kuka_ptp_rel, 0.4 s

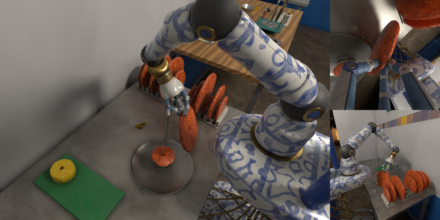R joints -32 51 -38 103 22 74 145, 379 5 179, -59 -8 -80, -77 -25 59, 5, tips 0 -22 143, 6 0 146, -4 -1 146. Torso joints 591. Base. Camera 173 558 767, 33 -62 -71, -85 -53 7

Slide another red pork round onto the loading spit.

PTP_REL {A1 -1.90, A2 -6.45, A3 -3.04, A4 4.39, A5 2.17, A6 -6.43, A7 2.13}
GRIP(27.3)
SET_index({index_x -0.3, index_y -0.5, index_z -1.0})
